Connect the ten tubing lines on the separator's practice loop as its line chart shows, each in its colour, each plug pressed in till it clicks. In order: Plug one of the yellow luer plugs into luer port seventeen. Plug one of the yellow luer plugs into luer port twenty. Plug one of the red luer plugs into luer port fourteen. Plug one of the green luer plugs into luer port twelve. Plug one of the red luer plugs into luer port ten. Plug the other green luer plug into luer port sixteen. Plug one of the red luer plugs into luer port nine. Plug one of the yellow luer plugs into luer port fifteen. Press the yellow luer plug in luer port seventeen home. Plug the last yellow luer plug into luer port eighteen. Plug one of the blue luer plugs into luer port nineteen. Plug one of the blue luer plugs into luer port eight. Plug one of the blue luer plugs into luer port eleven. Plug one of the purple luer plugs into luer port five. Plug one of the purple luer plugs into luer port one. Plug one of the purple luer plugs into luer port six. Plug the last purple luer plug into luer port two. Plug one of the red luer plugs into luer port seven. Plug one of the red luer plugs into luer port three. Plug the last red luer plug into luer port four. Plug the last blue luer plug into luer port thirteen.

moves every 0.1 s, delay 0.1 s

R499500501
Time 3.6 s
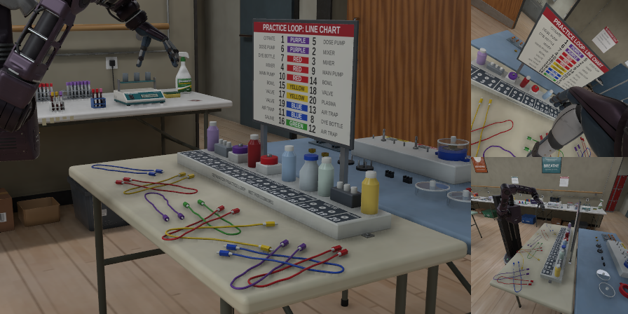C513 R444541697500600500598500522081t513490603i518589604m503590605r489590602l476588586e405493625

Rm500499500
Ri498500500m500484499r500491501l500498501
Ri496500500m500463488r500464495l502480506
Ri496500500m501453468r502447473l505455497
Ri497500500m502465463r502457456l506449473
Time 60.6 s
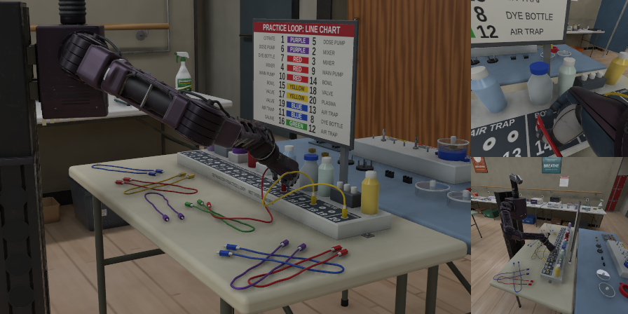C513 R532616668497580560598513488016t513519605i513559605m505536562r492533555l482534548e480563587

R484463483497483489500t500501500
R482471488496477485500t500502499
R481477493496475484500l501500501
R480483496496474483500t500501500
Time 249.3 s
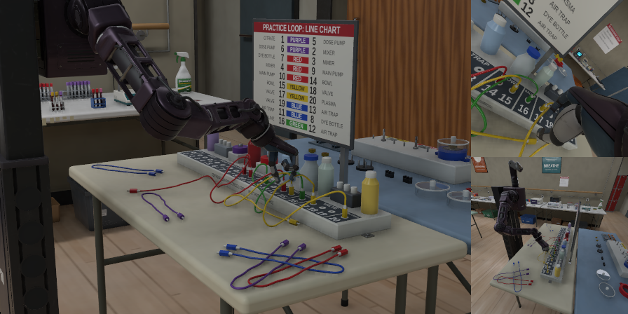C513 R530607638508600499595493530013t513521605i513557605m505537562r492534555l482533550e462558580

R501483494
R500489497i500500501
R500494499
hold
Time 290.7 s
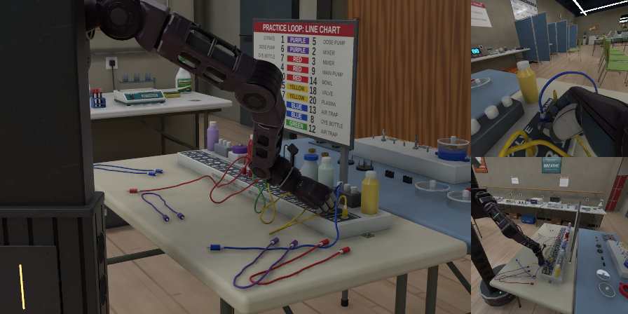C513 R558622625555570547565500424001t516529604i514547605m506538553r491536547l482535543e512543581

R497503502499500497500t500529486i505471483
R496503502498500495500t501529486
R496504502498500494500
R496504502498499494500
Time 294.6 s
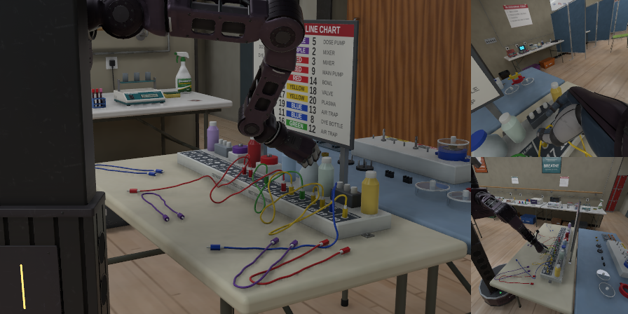C513 R544593633528562573589510457014t513521605i512558605m505537562r492534555l482533550e522512575

B504504498
B508508495
B513513492
R498499502 B518518490
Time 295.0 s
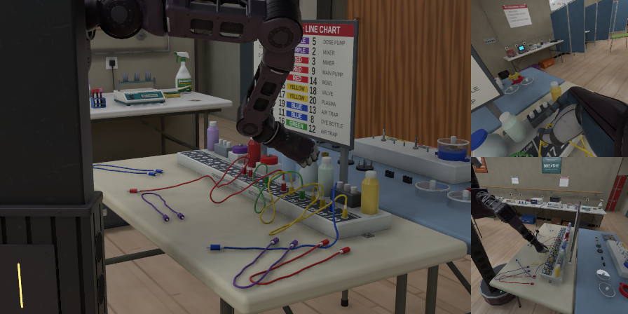C513 R543593634529562573589510456014t513521605i512558605m505537562r492534555l482533550e520512576

B523523487
B526527485
B531531482
B534534480
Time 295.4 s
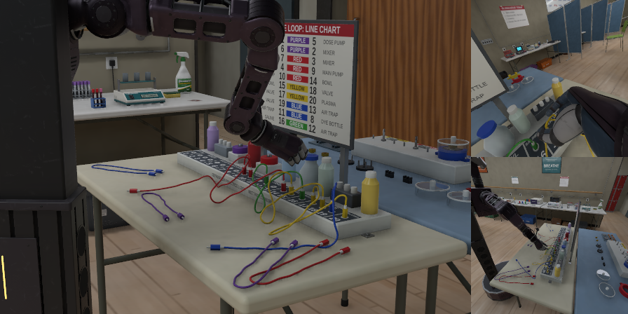C513 R536593638532562572587510452014t513521605i512558605m505537562r492534555l482533550e512512581

B538537477
B541541475
B544543474
B548547473
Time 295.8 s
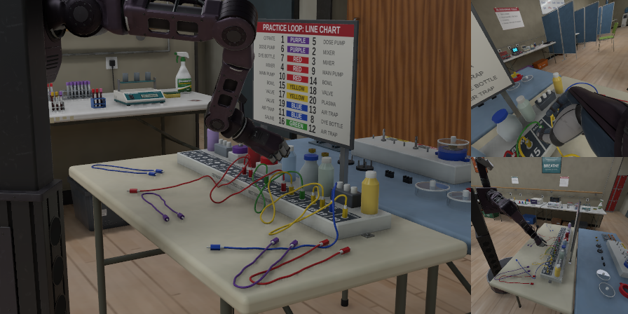C513 R525593645537562570584510447014t513521605i512558605m505537562r492534555l482533550e499512589

B550548472
B551550470
B553551469
B554553468
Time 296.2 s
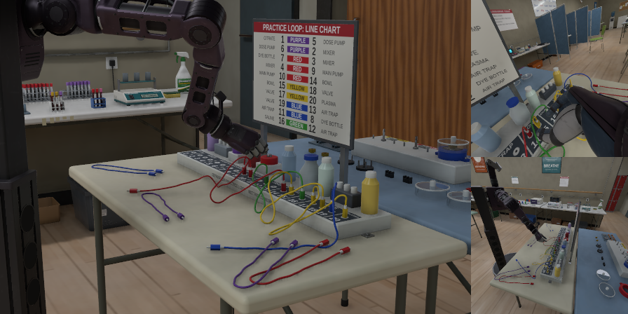C513 R513593656542562566579510440014t513521605i512558605m505537562r492534555l482533550e481512602

B556554468
B556554468
B556554468
B555553468
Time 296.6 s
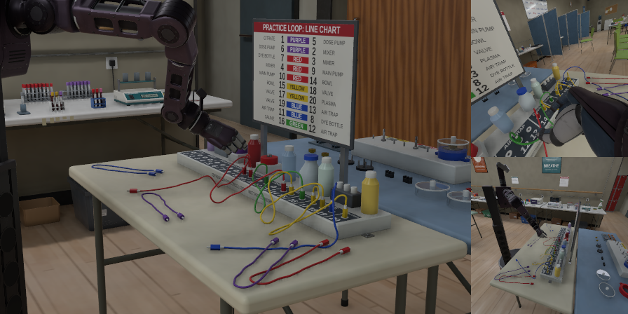C513 R500593669548562562573510433014t513521605i512558605m505537562r492534555l482533550e464512618

B554552469
B553552469
B550549470
B548547472
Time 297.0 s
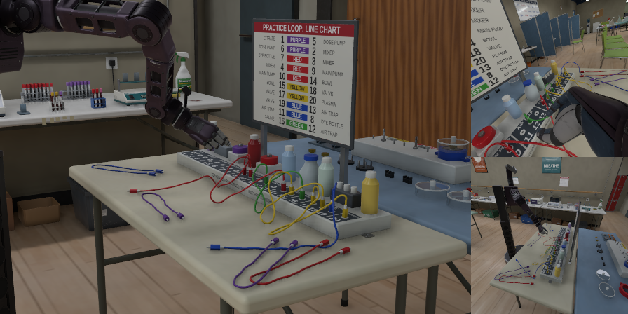C513 R488593683554562557567510426014t513521605i512558605m505537562r492534555l482533550e448512635

B547546473
B543542475
B540539476
B536536479
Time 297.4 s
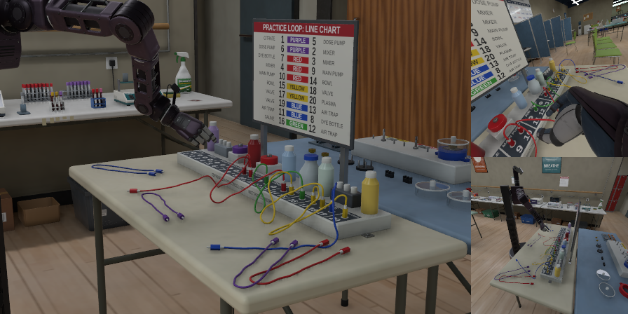C513 R480593695558562553561510421014t513521605i512558605m505537562r492534555l482533550e435512651

B533533481
B529529483
B525525485
B520520488
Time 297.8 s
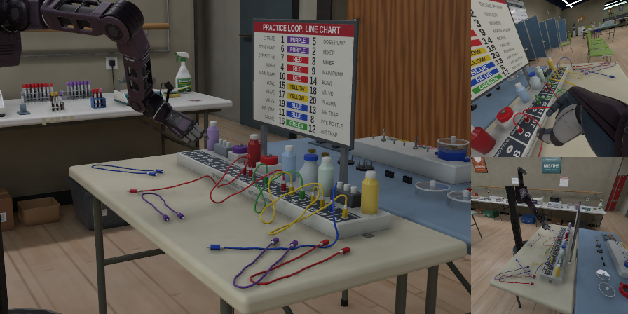C513 R474593704561562550557510418014t513521605i512558605m505537562r492534555l482533550e427512663

B516515491
B512512493
B507507496
hold
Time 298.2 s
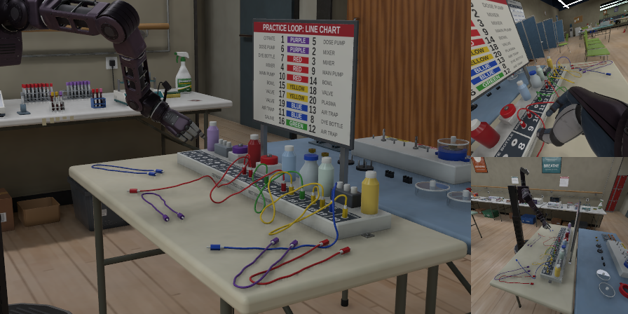C513 R472593708562562548554510417014t513521605i512558605m505537562r492534555l482533550e423512669

hold
hold
hold
hold
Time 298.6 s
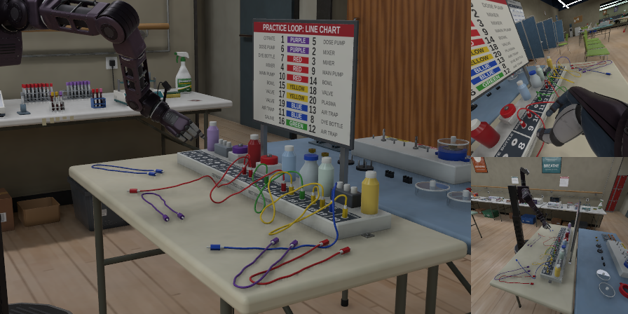C513 R472593708562562548554510417014t513521605i512558605m505537562r492534555l482533550e423512670

R496499505
R493501508503501500500
R490504512512503500500
R487506514521506499500
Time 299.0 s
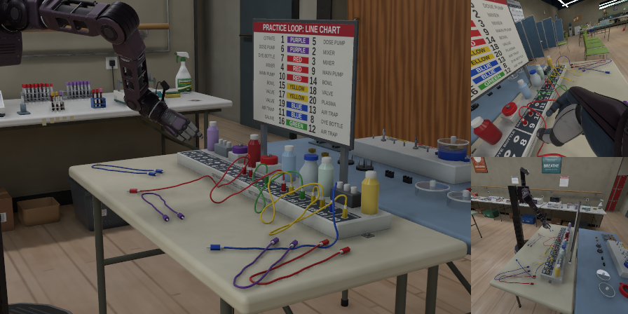C513 R470593710562560550554513417014t513521605i512558605m505537562r492534555l482533550e423512670

R485509516527508500500
R483510519530509501500
R483511520530510503500
R482510520530510504500
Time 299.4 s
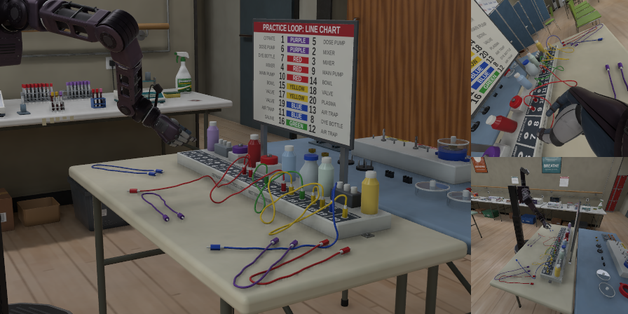C513 R465596717568540561544544422014t513521605i512558605m505537562r492534555l482533550e422517670

R483510519530511505500
R483509519530512505500
R484508519529512505500
R485507519529512505500
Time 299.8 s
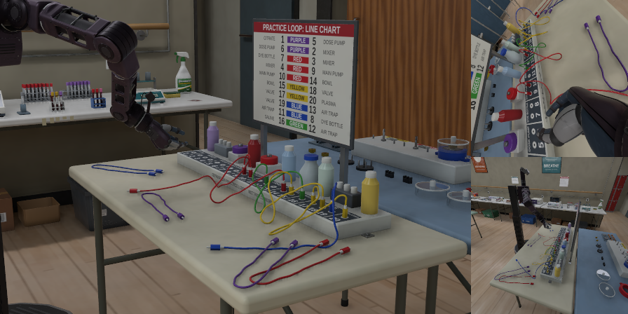C513 R459599724576519562529575441014t513521605i512558605m505537562r492534555l482533550e421524671

R485507518529512506500
R485507518529513506500
R485506518529513507500
R486505519528513507500
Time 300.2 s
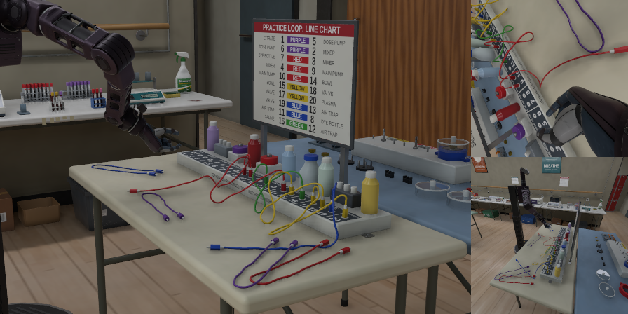C513 R453602731585503552515595471014t513521605i512558605m505537562r492534555l482533550e419532671

R486505519528513507500
R485505519528513508500
R485505518528514508500
R486505518528513508500
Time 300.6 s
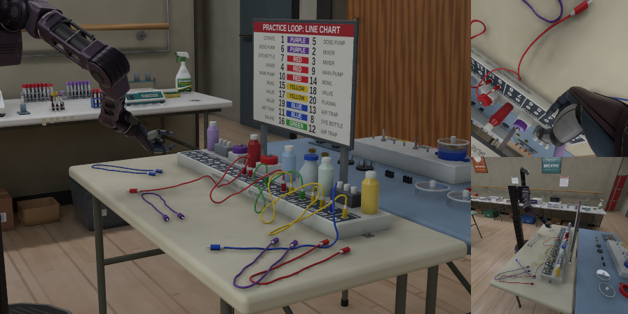C513 R448604738594496535502600508014t513521605i512558605m505537562r492534555l482533550e415541672

R487505518528514508500
R487505517527514509500
R487505517527514510500
R488505517527514509500
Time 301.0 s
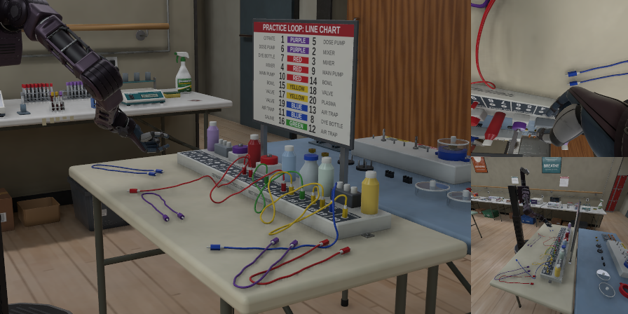C513 R443606744599498514496589545014t513521605i512558605m505537562r492534555l482533550e410550674

R488505517527514509500
R488505517527515510500
R488505516527514510500
R488506516527515510500
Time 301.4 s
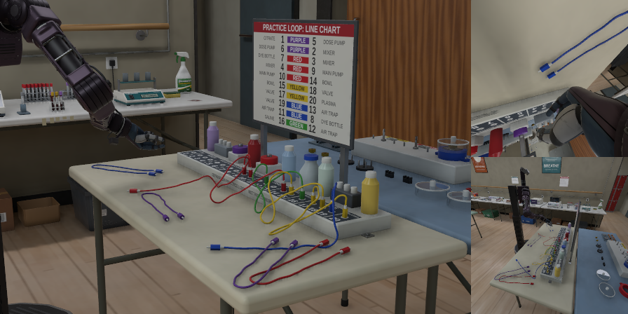C513 R439608750599510495497566575014t513521605i512558605m505537562r492534555l482533550e403558676

R488507516526515510500
R488507517526515511500
R489507516526516511500
R489508516525517511500
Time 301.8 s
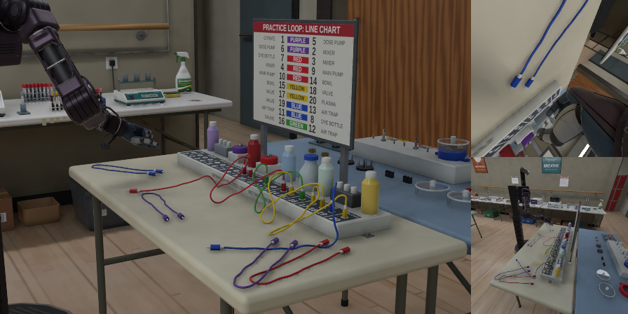C513 R434612756594529482507536593014t513521605i512558605m505537562r492534555l482533550e394567679

R489510516524517511500
R490511516524518511500e478516517
R492514514523518512500
R494516512521517511500
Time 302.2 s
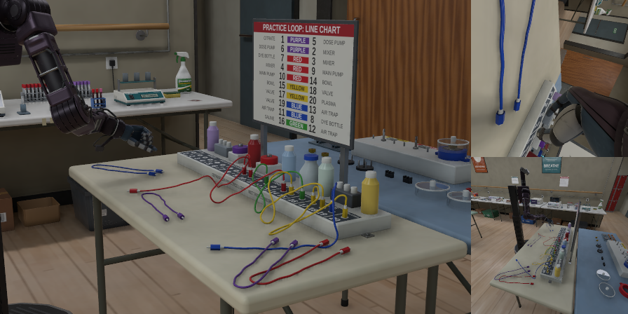C513 R430616761582550473528506596014t513521605i512558605m505537562r492534555l482533550e385575685

R495519508517513509500
R497519506512508506500
R499515503506504503500
R501509501
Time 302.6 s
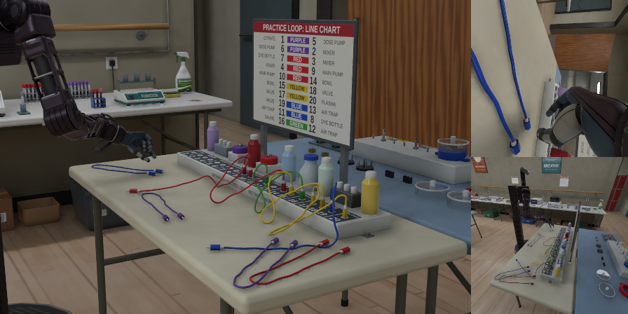C513 R428624764571565473543491590014t513521605i512558605m505537562r492534555l482533550e378578691

hold
hold
hold
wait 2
R503501499
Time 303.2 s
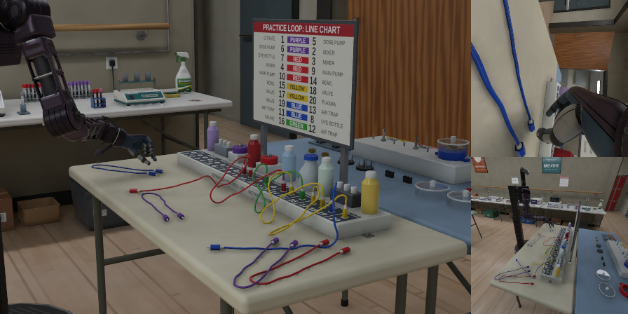C513 R429626764570566473544490589014t513521605i512558605m505537562r492534555l482533550e377579691

R507503498
R512507497500501500500
R514511497
R510515498500501499500
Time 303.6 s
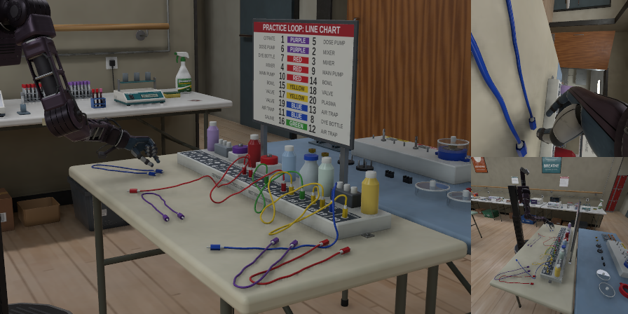C513 R432628763570566472544490589014t513521605i512558605m505537562r492534555l482533550e378579692

R505516499
R500513500
R499507501499500500500
R499503500
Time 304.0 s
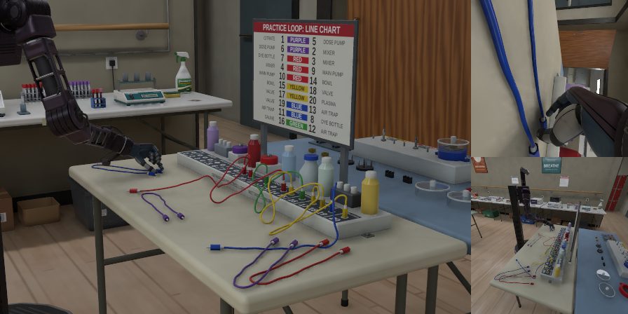C513 R434633763571565472545490589014t512521605i512558605m505537562r492534555l482533550e378579694

hold
hold
Rt501505500i500495500
hold
Rt501505500i500495500
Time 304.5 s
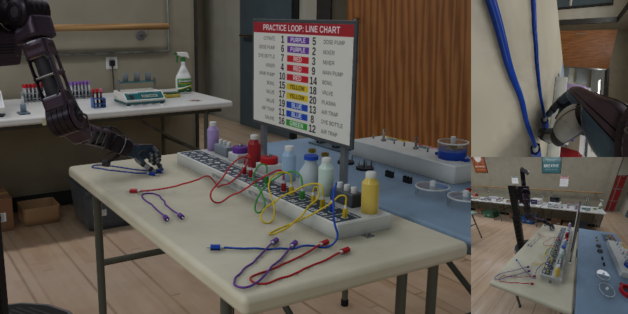C513 R434634763570565471545491589011t511523605i512555605m505537562r492534555l482533550e378579695

Rt502505500i501495500
Rt502505500i501495500
Rt501505500i500495500
Rt501502500i500497500
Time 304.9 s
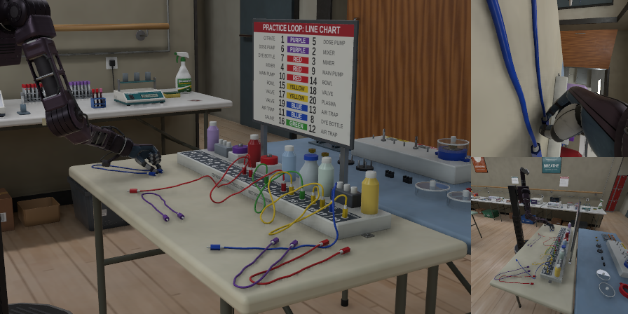C513 R434634763570565471545491589003t511528605i513550606m505537562r492534555l482533550e378579695

Rt502508497i501492497m500500499r500500499
Rt502513495i502487494m500500497r500500497l501500498
Rt502509497i501492497
Rm500500497l501500498
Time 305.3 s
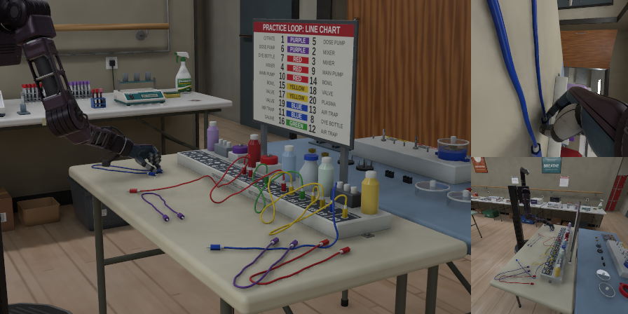C513 R434634763570565471545491589001t511529604i513548605m505537560r492534554l482533549e378579695

R499500501m500500497r500500498l500500498
Rr500500498
hold
Rm500500497r500500498l501501498
R499499500
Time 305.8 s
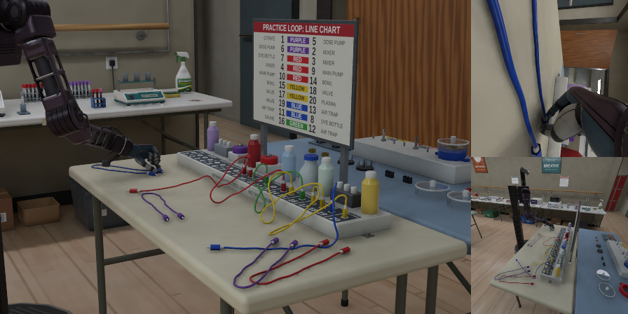C513 R434634763570565471545491589002t511529604i513549605m505537557r492534551l482533546e378579695

R499494501
R499486501501500500500m500500498r500501498l500500498
R497471505505502500500
R494458509511504500500
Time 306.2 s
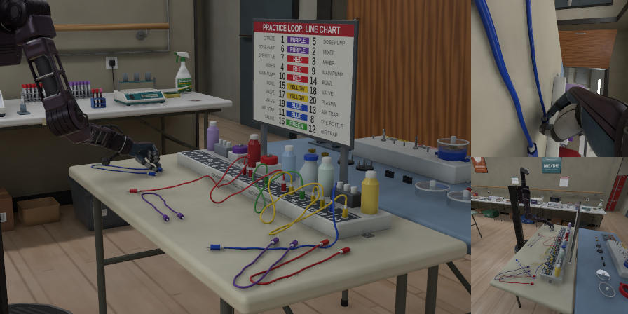C513 R434632763570565471545490589002t512529604i513549605m505537554r492534549l483534544e378579694

R491454512519504500500t501510497i501491497r500501499l500501500e497499488
R489457512527504501500t502511496i502489496
R491461511532504503500t502513495i502487495l500501500
R494464510533505505500t502515495i503486494r499501499
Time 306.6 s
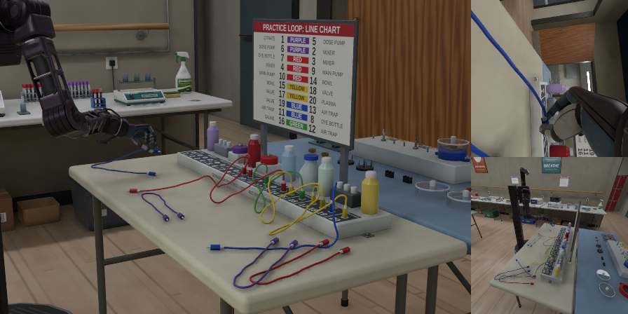C513 R431615767568571484550470582001t512529604i513549605m505537553r492535548l482534543e377579689

R501468506532508507500t502517494i503484493m500501499l500501499
R509472502530511509500t502518493i503482492
R519480496528514510500t503516494i502486494
R527486490527516511500t503510497i500491497e496502504
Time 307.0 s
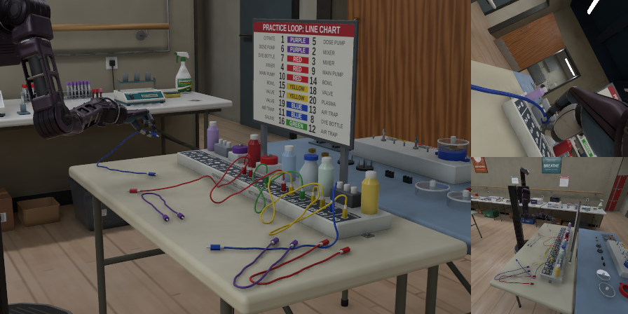C513 R431603770561579510561445557001t511529604i515548605m505538553r491536547l482535543e372579687

R535493484526518511500t504507498i499493497e498501505
R540497479525520511500e500502508
R543499476523521509500t503509498i501491497e501502511
R545499474521521508500t502511496i501490496
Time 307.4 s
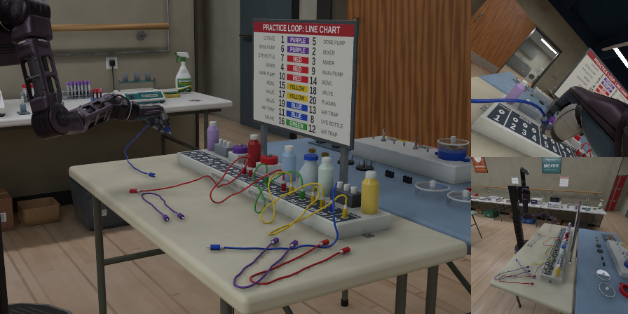C513 R444599765552581526579442519002t512529604i514549605m505538553r491536547l482535543e370580689

R547499472520521507500t502514496i502488496
R547500470519521507500t503516495i503486495
R547500469518522506500t503517494i503485494
R547499469518521505500t503518493i502482492e519497518
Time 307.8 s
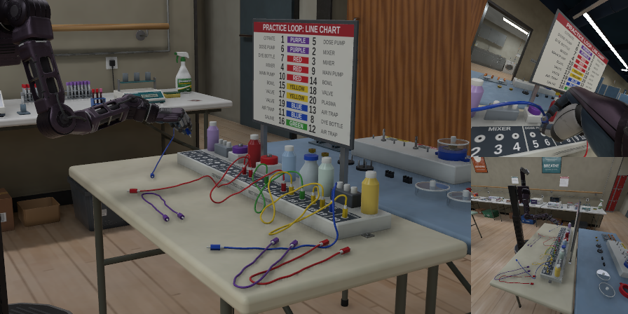C513 R462599754552578534585452480001t512530604i514549605m505538553r491536547l482535543e373581694

R548500469517522506500e524494519
R548501468516522507500e529492520
R546504468515523510500t506517493e532489522
R542509467515522512500
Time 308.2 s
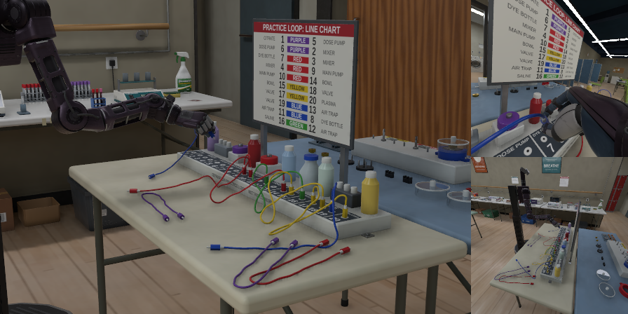C513 R481599742556574537578468446000t509531604i519547605m505538553r491536547l482535543e382579702

R534519468515520513500t509516493i498482491
R525529468514518511500
R512533476509512507500
R501530484504505503500t509518493i501483492
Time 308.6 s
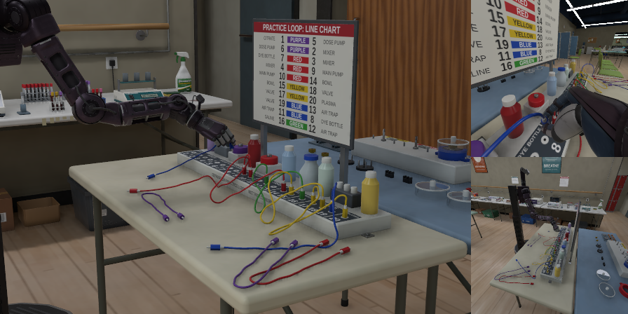C513 R496607729554575537562494422000t510530604i516548605m505538553r491536547l482535543e393573708

R496520492
R495511496t505517494i501487494
Rt503511497i499492497
Rt502508498i499493498
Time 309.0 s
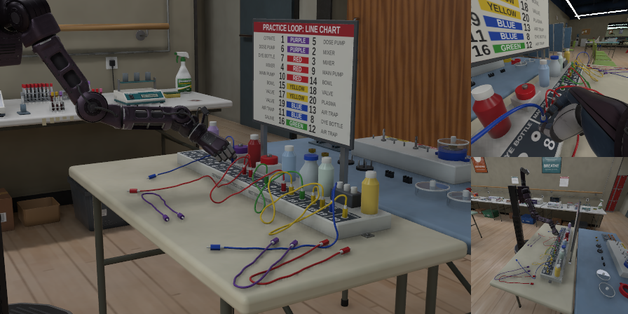C513 R496616725554575538559499419001t514529604i515548605m505538553r491536547l482535543e394573708

Rt501508498i500493498
hold
Rt500508497
hold
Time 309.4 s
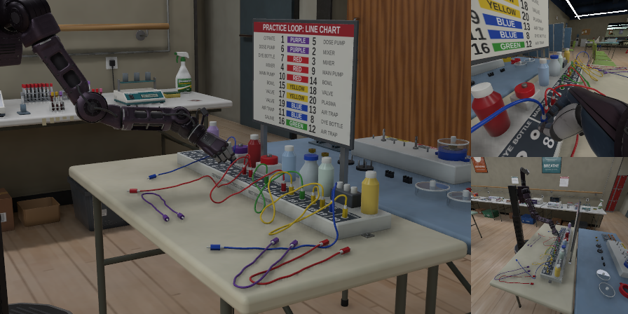C513 R496616725554576538559498419002t515529605i513549605m505538552r491536547l482535543e394573708

hold
hold
hold
Rt499508498i501492497
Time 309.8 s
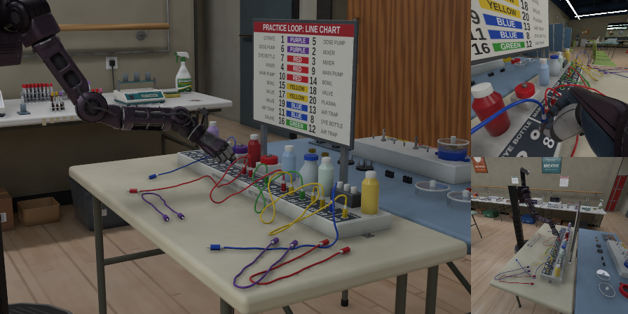C513 R496616725553576538559498419002t514529604i513549605m505538552r491536547l482535543e394573708

R500500501500501499500t500511496i502488495
R501501504500501497500t500512496
R503503507498500494500t501513496
R504506510497500491500i502488496
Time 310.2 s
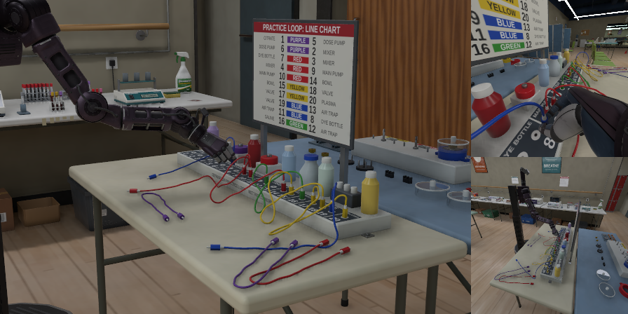C513 R496616725555575537558498419002t513529604i513548605m505538552r491536547l482535543e394573709

R504506510497500491500
R502506508498500494500
R501504505499500497500
hold
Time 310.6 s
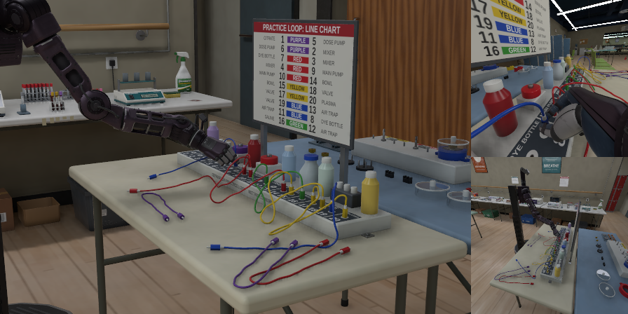C513 R498619729562570535558488419002t513529604i513548605m505538552r491536547l482535543e395572714

hold
hold
hold
hold
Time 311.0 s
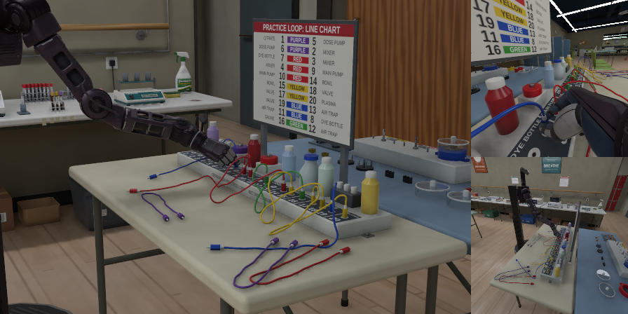C513 R499619729563570534558488419002t513529604i513548605m505538552r491536547l482535543e396571715

hold
R498498499
hold
hold
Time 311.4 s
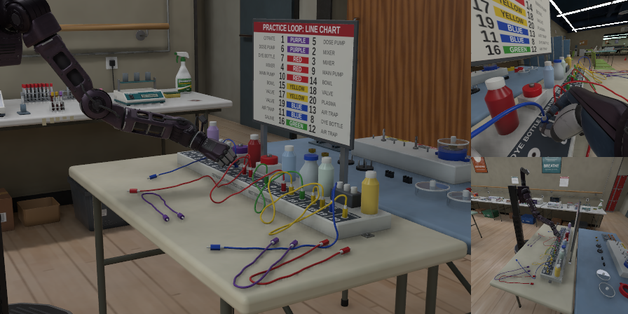C513 R499619729563570534558488419002t513529604i513548605m505538552r491536547l482535543e396571714

hold
R500500500504500502500t500513496i502487495
R500500500508500504500
R500500500507499504500
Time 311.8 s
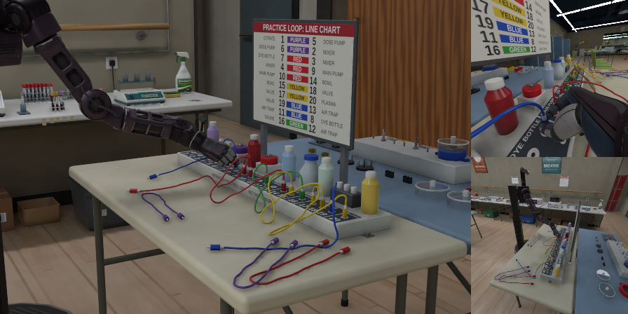C513 R498619729562570536558490419002t512529604i513548605m505538552r491536547l482535543e395572714

R499501500
R499502500
R499504500
R499504500
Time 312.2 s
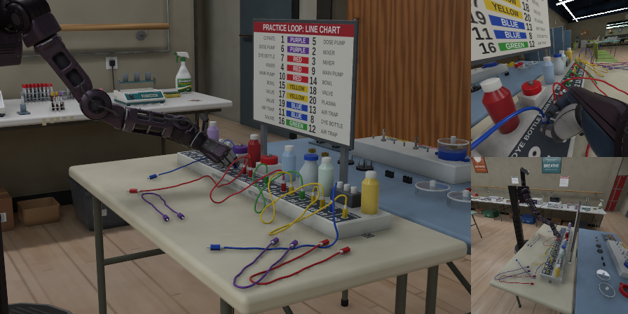C513 R499620729560569540559497419001t510529604i513548605m505538552r491536547l482535543e396571713

R499505500t503514495i503486494
R498507501t503517494i503483493
R498507501t502520492i503481491
R499506501t502523490i503479490
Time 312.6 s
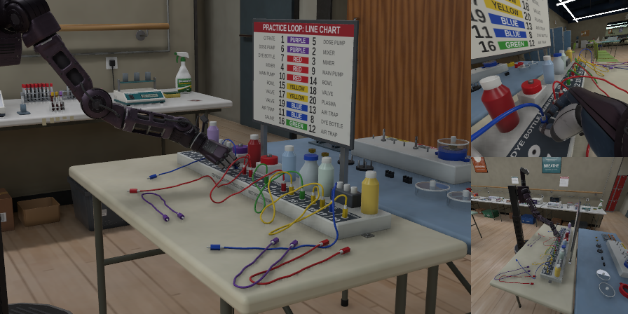C513 R498621729560569540559497419002t513529604i514548605m505538552r491536547l482535543e397571714

R500506500t502526488i504477487
R501506499t502528486i504474485
R499507498
R497507498t502527487i505475486
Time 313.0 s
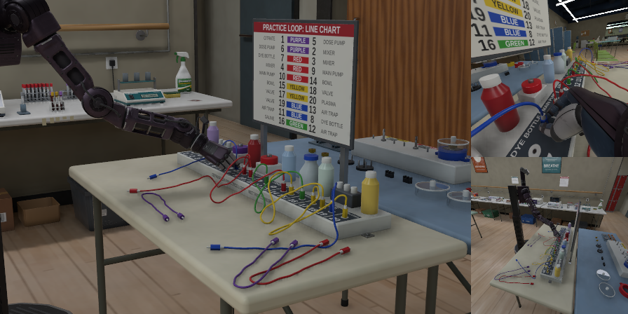C513 R499622729560569541559497419001t513529604i514547605m505538552r491536547l482535543e398570714

R496508499
R497508501
R498508503
R498508502
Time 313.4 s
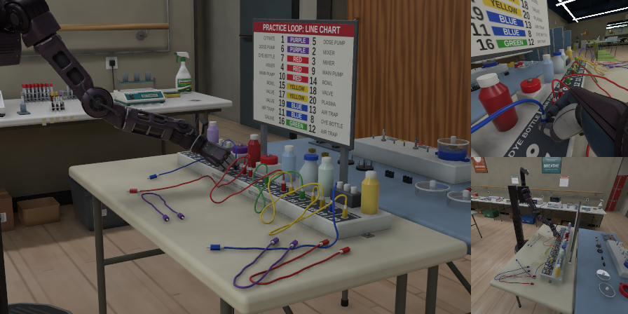C513 R499622729560569541559496419001t515530604i514547605m505538552r491536547l482535543e398570714

R499505501
Rt499527487i505474486
hold
hold
hold
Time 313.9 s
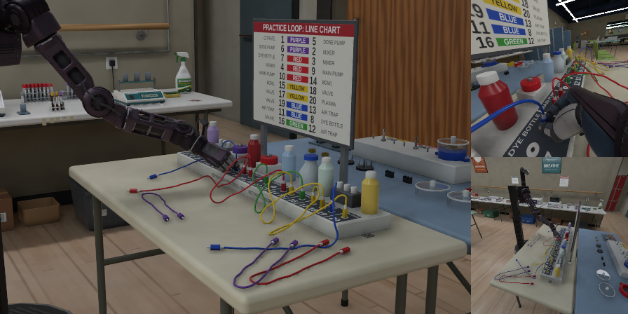C513 R499623729560569541559497419001t514530604i514548605m505538552r491536547l482535543e398570714

R498502501t499514495i502486494
R498500501t501500500i500499500
R498500501t500498500i500502500
R498500501t500496500i500504500
R497496499t499493500i500507500m500500502r500500501l500499501
